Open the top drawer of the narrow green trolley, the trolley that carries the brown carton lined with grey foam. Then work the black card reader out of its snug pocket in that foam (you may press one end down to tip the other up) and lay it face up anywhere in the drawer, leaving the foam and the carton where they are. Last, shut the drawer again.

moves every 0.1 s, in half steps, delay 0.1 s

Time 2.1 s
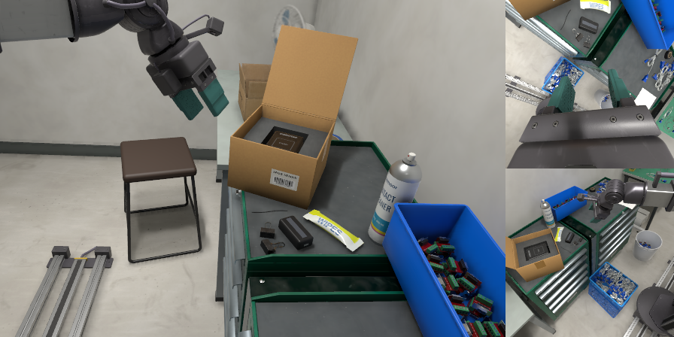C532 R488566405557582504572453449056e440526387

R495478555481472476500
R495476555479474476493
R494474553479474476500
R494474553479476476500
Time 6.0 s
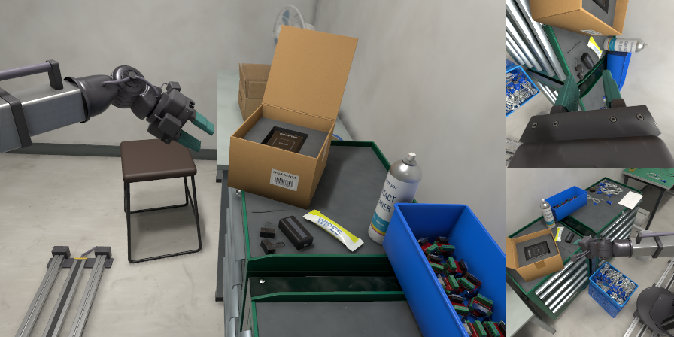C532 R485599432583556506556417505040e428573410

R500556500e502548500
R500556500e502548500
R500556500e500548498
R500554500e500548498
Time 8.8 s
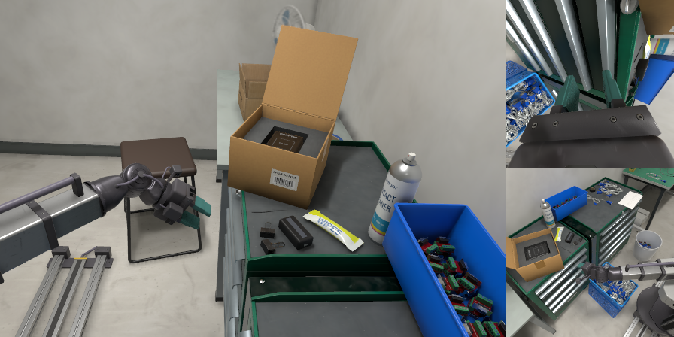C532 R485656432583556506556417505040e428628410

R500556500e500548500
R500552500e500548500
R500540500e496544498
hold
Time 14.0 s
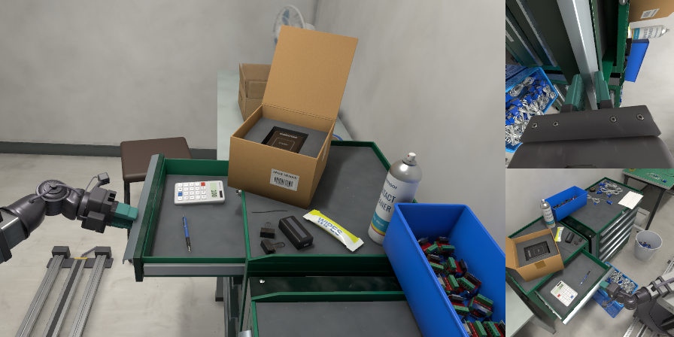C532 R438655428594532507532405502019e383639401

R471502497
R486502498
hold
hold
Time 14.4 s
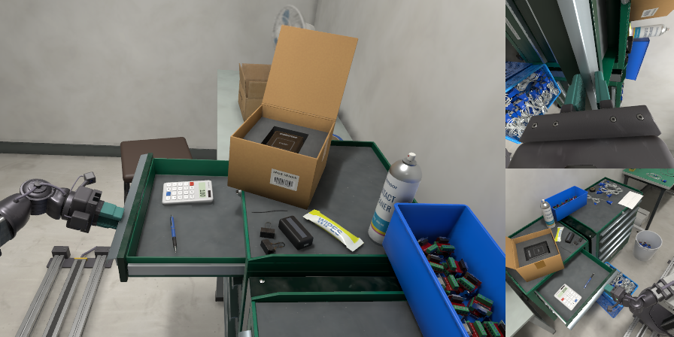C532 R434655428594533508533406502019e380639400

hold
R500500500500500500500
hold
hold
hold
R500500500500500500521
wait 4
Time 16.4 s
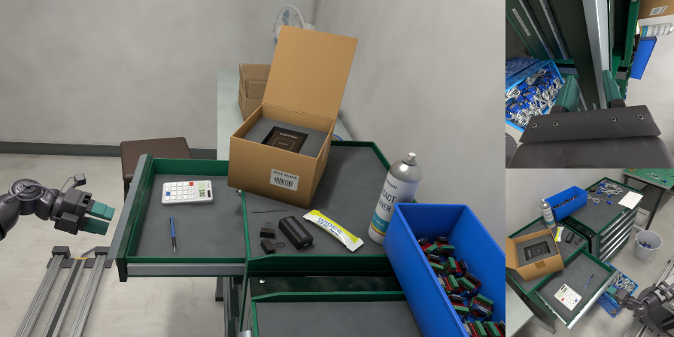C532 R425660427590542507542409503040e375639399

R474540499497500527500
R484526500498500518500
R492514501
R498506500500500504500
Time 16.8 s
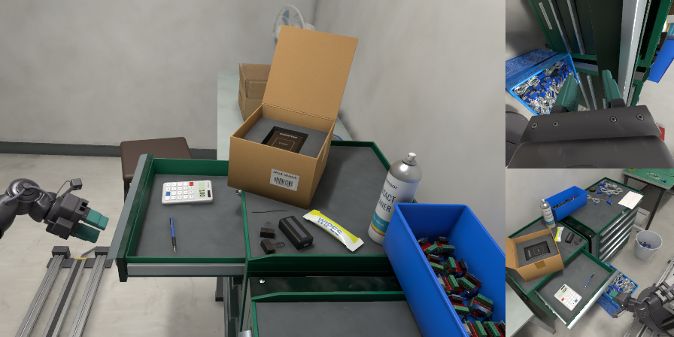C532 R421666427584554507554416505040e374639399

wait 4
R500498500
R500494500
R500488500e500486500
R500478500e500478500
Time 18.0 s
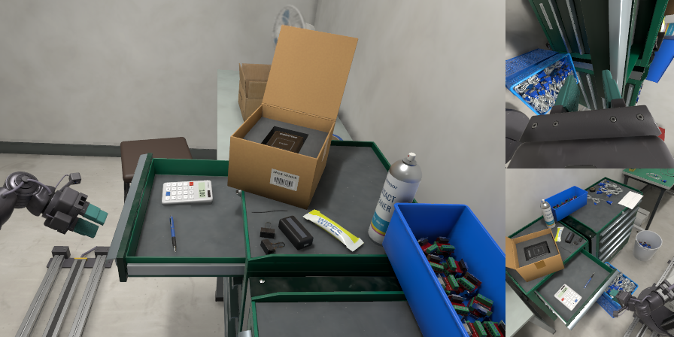C532 R421658427584554507554416504040e374631399

R500440500e498452498
R500440500e498452500
R500442500e498452498
R500444500e500452500
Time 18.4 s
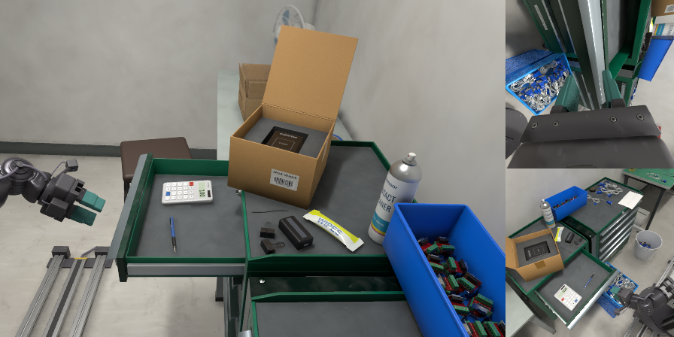C532 R421647426585553507553415504040e374621399

R500446500e500452500
R500444500e500452500
R500444500e500452500
R500444500e500452500
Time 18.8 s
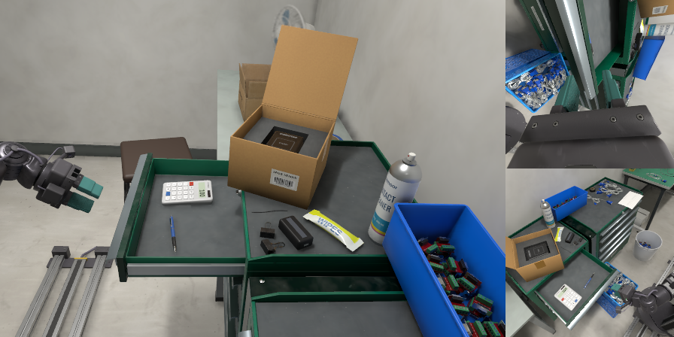C532 R421637427585553507553415504040e374611399

R500444500e500452500
R500444500e500452500
R500444500e500452500
R500448500e500452500
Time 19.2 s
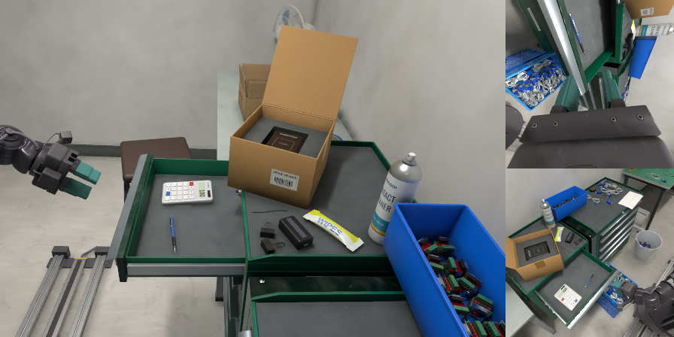C532 R421627426585553507553415504040e374601399

R500446500e500452500
R500444500e500452500
R500444500e500452500
R500446500e500452500
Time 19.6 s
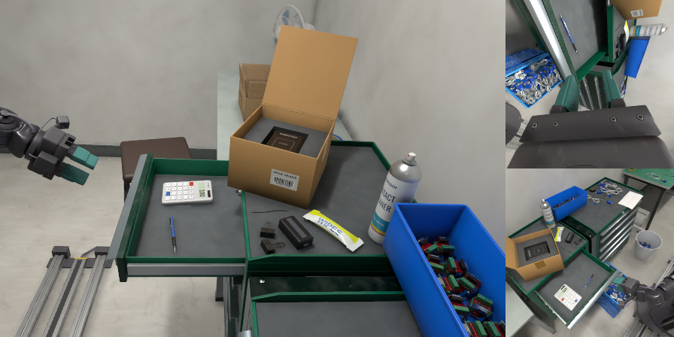C532 R421617426585553507553415504040e374591399

R500446500e500452500
R500446500e500452500
R500444500e500452500
R500446500e500452500
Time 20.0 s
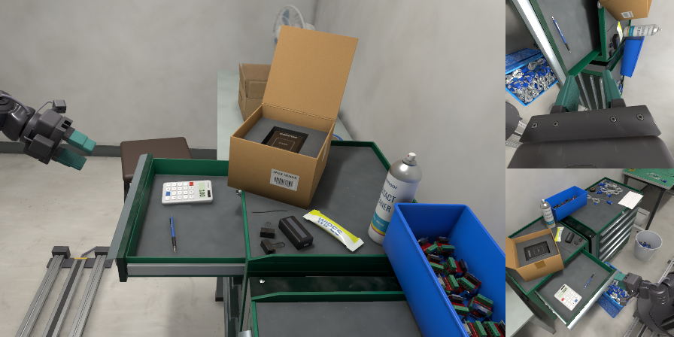C532 R421608426584553507553415504040e374581399

R500446500e500452500
R500446500e500452500
R500444500e500452500
R500444500e500452500
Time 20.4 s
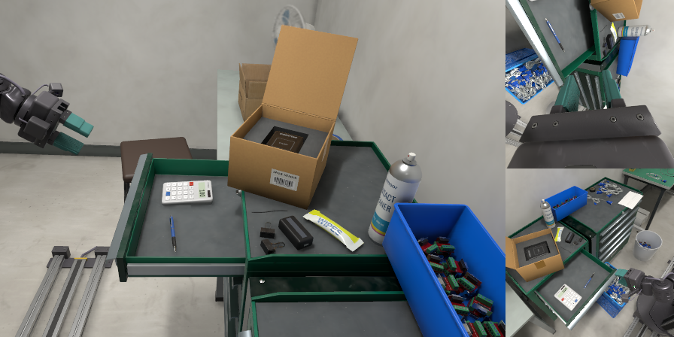C532 R421597426585553507553415504040e374571399

R500446500e500452500
R500446500e500452500
R500448500e500452500
R500454500e502452500
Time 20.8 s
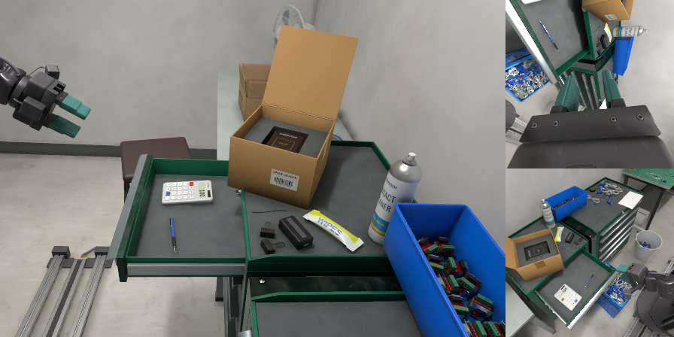C532 R421588426584553507553415504040e374561399

R500462500e504458502
R500472500e502470500
R500484500e500484500
hold
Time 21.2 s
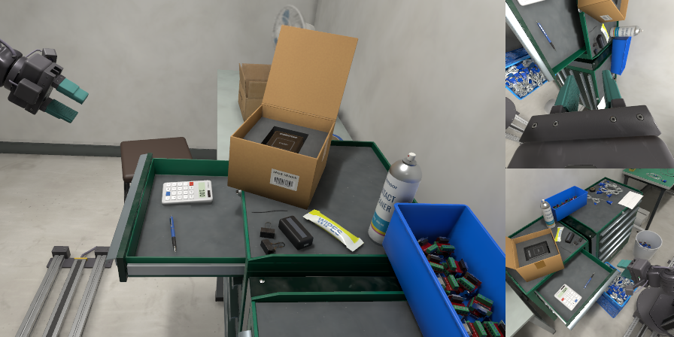C532 R421581426584554507554416504040e374554399

hold
hold
R511500505
R524500511504502502500
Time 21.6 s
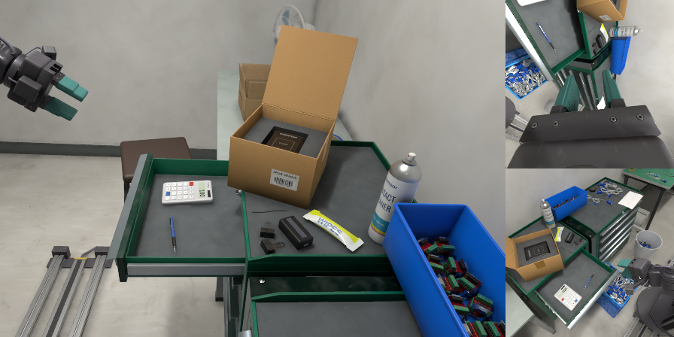C532 R423581427584554507554416504040e375554399

R543502521506504503500
R562504529511506505511
R579508539513508506500
R592510543515510508500
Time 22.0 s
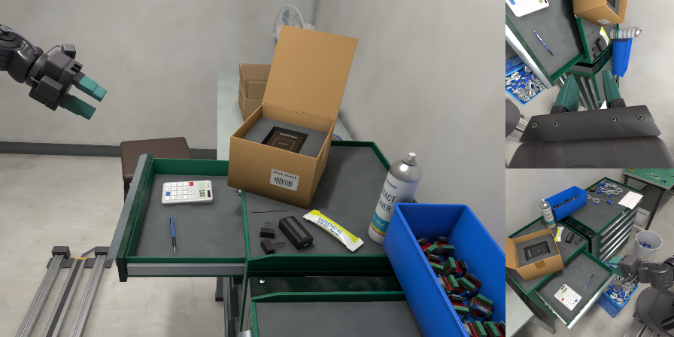C532 R433582432582557507557418497040e385554405

R600512544515510510500
R600516542516508514514
R600518540516508516500
R602520540516508518500
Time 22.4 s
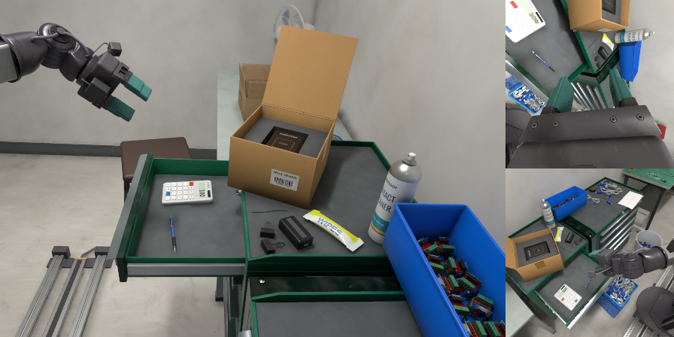C532 R456585442576564509564425483063e404554415

R602522540515508520500
R601524538513508523512
R601526536513508523500
R601526534513506525500
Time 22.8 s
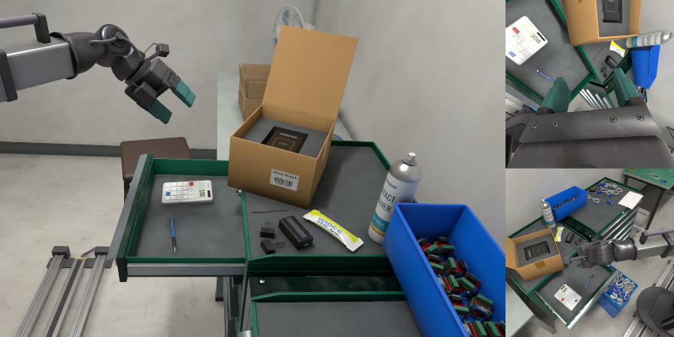C532 R473590449568573510572436474075e426554423

R601526532513506527500
R600526530514504529511
R600526528514504531500
R600526526512502531511
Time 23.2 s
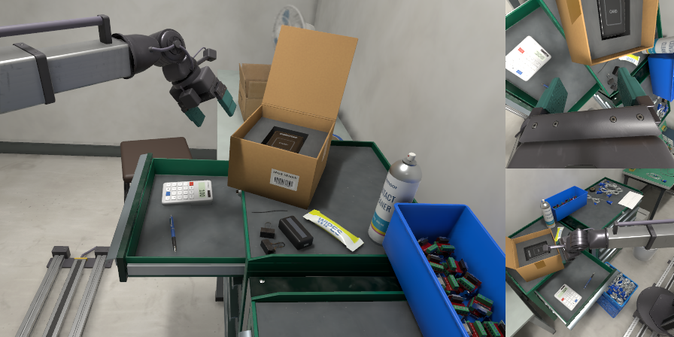C532 R494595455553584515582454466086e452554429

R600524526512502533500
R600522524510500535500
R599518522510498535500
R597514520510496535500
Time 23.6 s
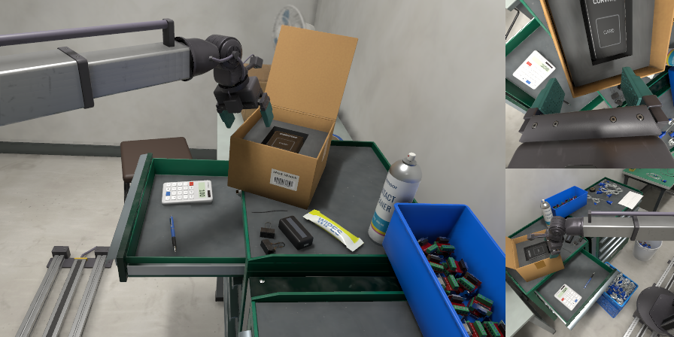C532 R514599461532592521590477464094e480554433

R587510518508496533500
R572506513507496527500
R550502510504496520500
R531500504504498514500
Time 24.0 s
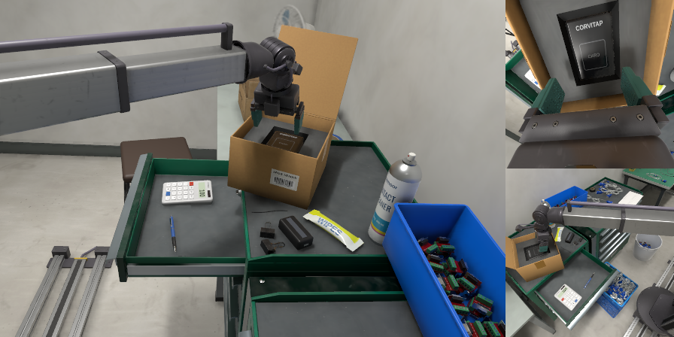C532 R529601464513596527594497466094e503554435

R514500502
hold
hold
hold
R500506500
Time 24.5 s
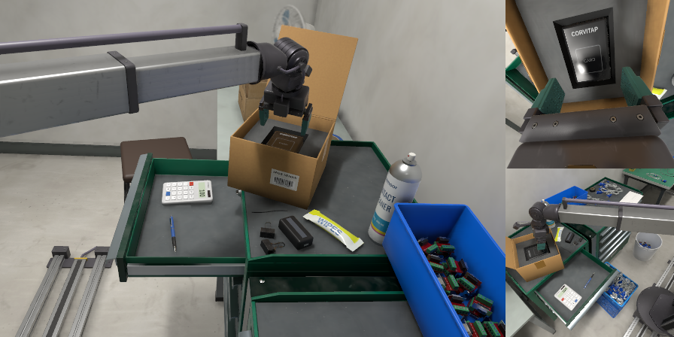C532 R530601464510596527594500466094e506554436

R500518500e500518500
R500536500e500534500
R500550500e500546502
R500556500e500550502
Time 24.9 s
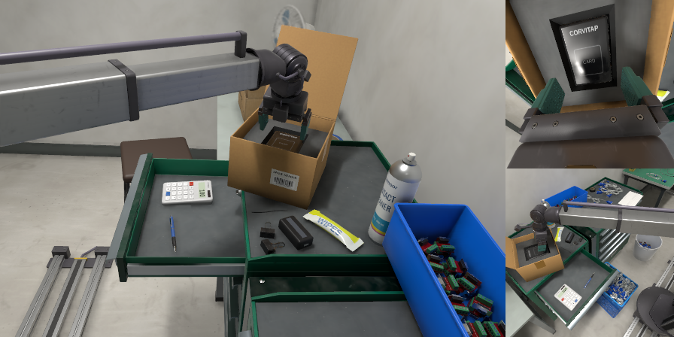C532 R530608464510596527594500466094e506560436

R500550500e500548500
R500538500e500538500
hold
hold
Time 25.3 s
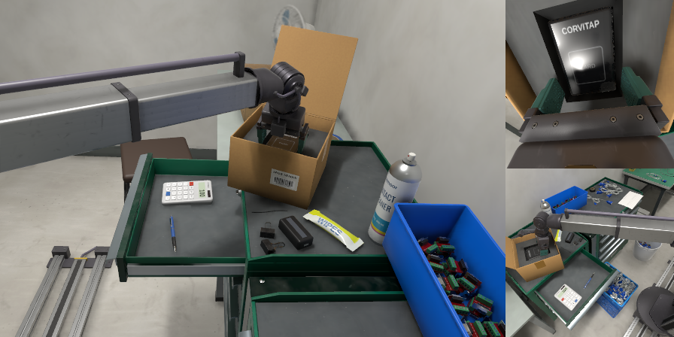C532 R530614464510596527594500466094e506568435

hold
hold
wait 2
R500502500
R500504500
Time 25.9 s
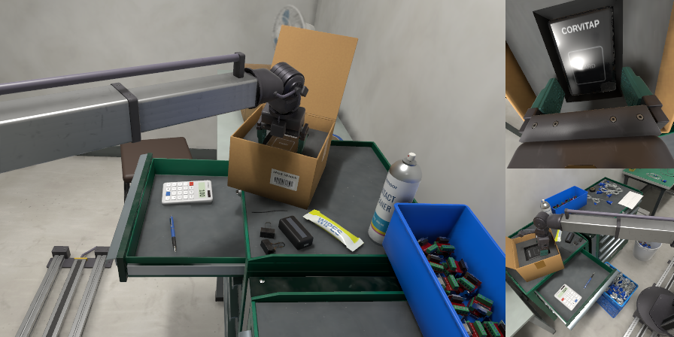C532 R530614464510596527594500466094e506567435

hold
R500506502
R500508502
R500510502
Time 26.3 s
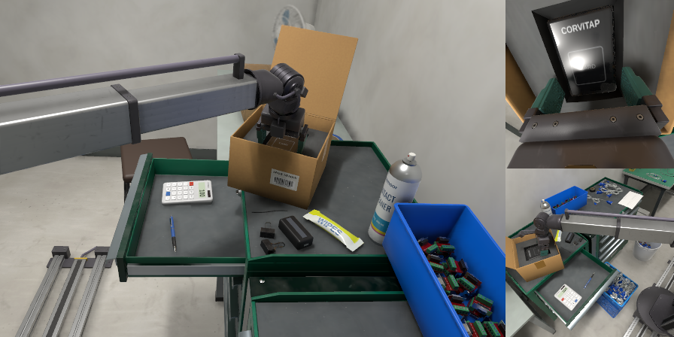C532 R530615464510596527594500466094e506568436

R502510500
R502512500
R502512502
R500512502
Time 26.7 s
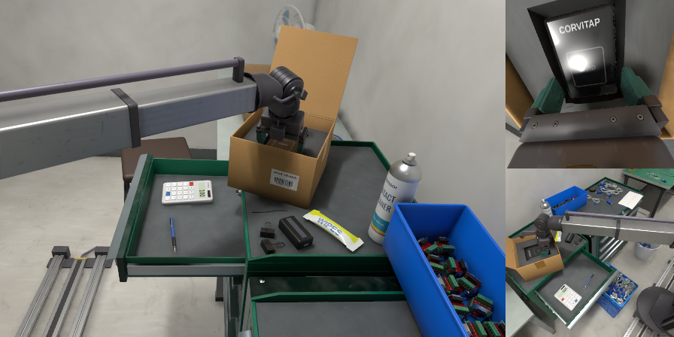C532 R530617464510596527594500466094e506570436

R500512502
R502514502
R502514502
R502512502
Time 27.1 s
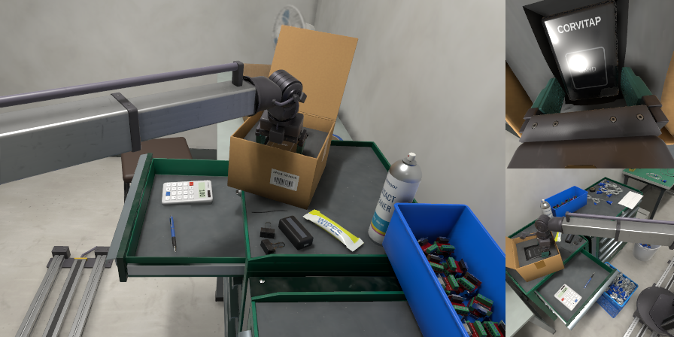C532 R530619464510596528594500466093e506572435

R502512502
hold
R504510503
R504508503
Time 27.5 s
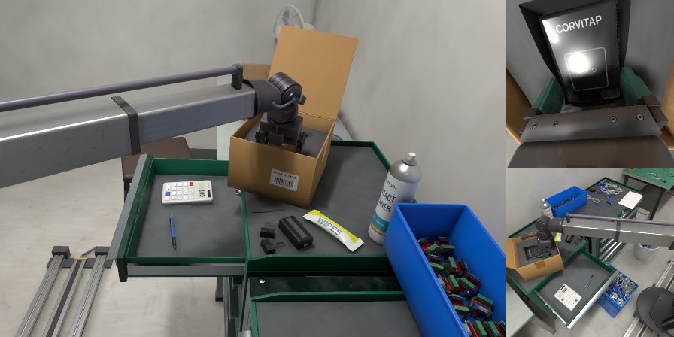C532 R530620464510596528594500466093e506574435

hold
hold
R502506502500500500490
R502506502500500500490
R502506504500500500490
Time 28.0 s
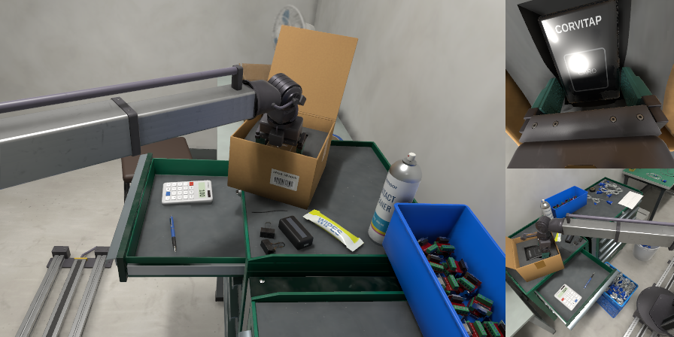C532 R530620464510595528594500466087e506574435

R504504503498500500490
R502504504498500500490
R502504504500500500490
R502504502500500500490
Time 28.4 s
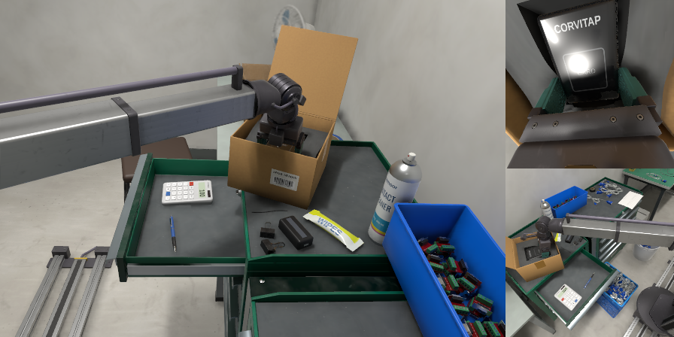C532 R530620464510596528594500466085e506574435

hold
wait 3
R504496503e502492502
R504480503e502476502
R502462504e500460500
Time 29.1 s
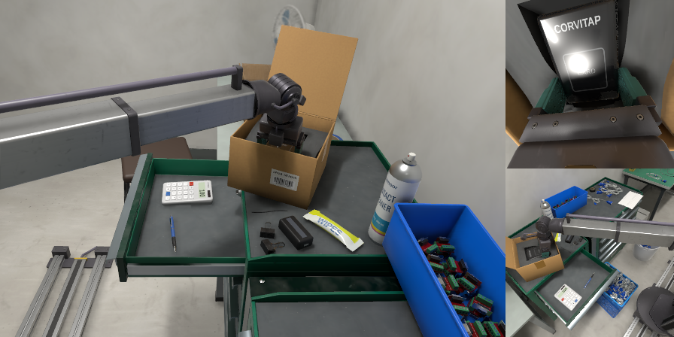C532 R530619464510596528594500466085e506572435

R502448502e500452498
R500436502e497450494
R500436500e499450494
R500438500e500452496
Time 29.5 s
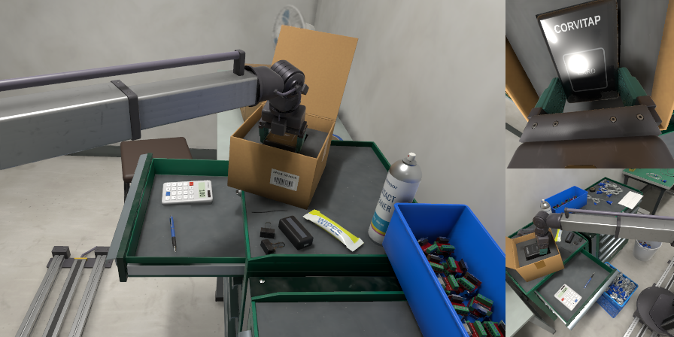C532 R530609464511595529594500466085e505562435

R500440498e500452498
R500440500e500452498
R500442500e500452500
R500452500e502452504
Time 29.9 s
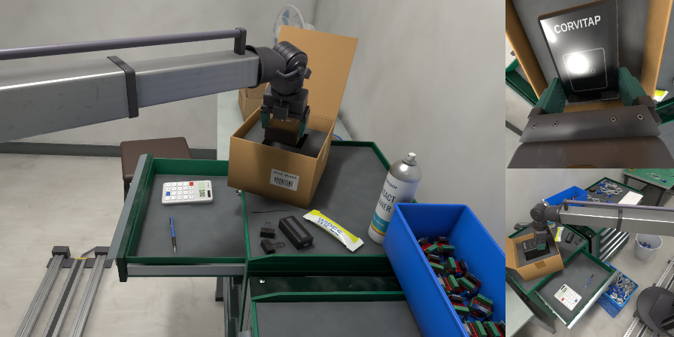C532 R531600464511595528594500466085e506552435

R500470500e502470504
hold
hold
hold
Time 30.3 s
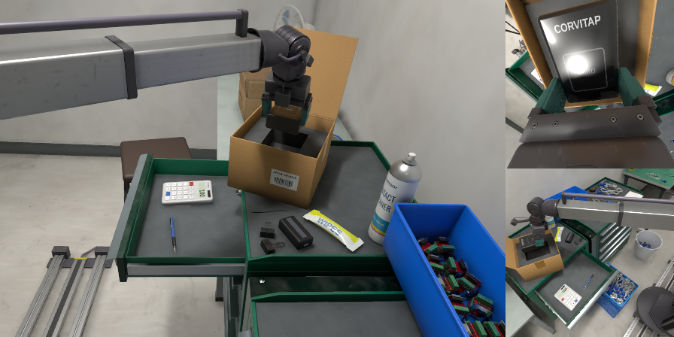C532 R531595464510596527594500466085e506548436

hold
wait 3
R494498497500502500500
R489500493500506500500
R478500487500512502500
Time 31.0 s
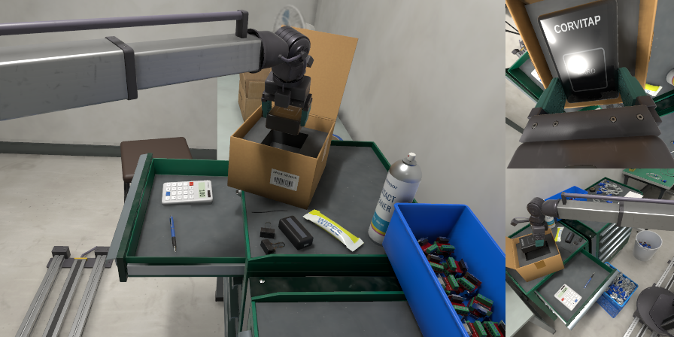C532 R530595464510596527594500465085e505548435

R470502482498520502500
R457500475496528502500
R450500470496532502500
R444500467498536502500
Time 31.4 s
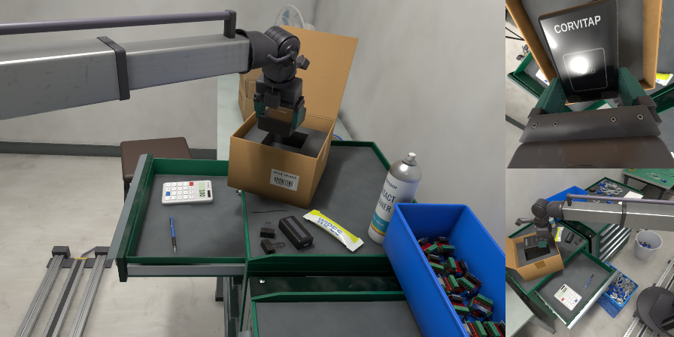C532 R522595459513596523585501448085e496548432

R441502463498538502500
R439502463498538500500
R439502463498538500500
R439500463498538500500
